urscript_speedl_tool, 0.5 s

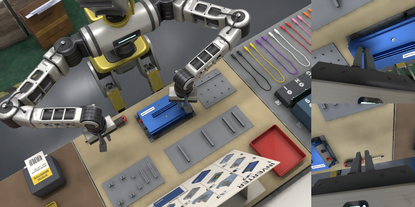R -263 1035 388, 0 100 0, -85 0 -53, 11. L 39 1082 548, -1 100 -1, -100 -1 6, 8. Base. Camera 1155, -6 89 46, 100 7 0

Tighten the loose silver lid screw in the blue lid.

speedl(in_tool([0.000, 0.000, 0.000, 0.00, 0.00, 0.00]), a=5) # right
rq_move(230) # right
speedl(in_tool([0.001, 0.001, 0.001, 0.01, -0.01, -0.04]), a=5) # left
rq_move(202) # left
set_base([0.000, 0.000, 0.000])
